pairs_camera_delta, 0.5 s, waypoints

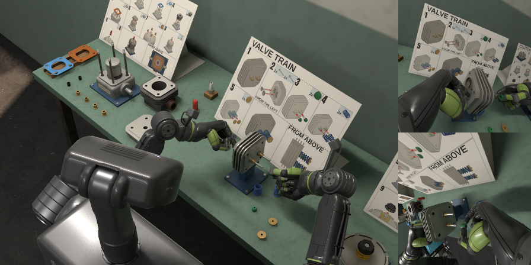R 190 112 1317, -92 -15 36, 30 32 90, 3, tips 17 33 106, 18 59 108, 7 44 68, -10 41 60, -22 41 54. L 105 50 1374, 70 70 9, -52 60 -60, 0, tips 21 -44 80, 18 -46 124, 6 -44 74, -10 -40 66, -22 -39 60. Base. Camera 1127, 0 -70 -71

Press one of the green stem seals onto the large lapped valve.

R: position x=-16 y=-10 z=+11 rotation rx=-0.6 ry=+0.3 rz=-0.8 grip=-2 thumb thumb_x=+0 thumb_y=+1 thumb_z=-1 index index_x=+0 index_y=-3 index_z=-1 middle middle_x=+0 middle_y=+0 middle_z=+0 ring ring_x=+0 ring_y=+0 ring_z=+0 little little_x=+1 little_y=+0 little_z=-1 | L: position x=+1 y=+1 z=-1 rotation rx=+0.0 ry=+0.1 rz=+0.1 thumb thumb_x=+0 thumb_y=+0 thumb_z=+0 index index_x=+0 index_y=+3 index_z=-1 middle middle_x=+0 middle_y=+0 middle_z=+0 ring ring_x=+0 ring_y=+0 ring_z=+0 little little_x=+0 little_y=+0 little_z=+0 | base forward=+0 left=+0 turn_left=+0.0
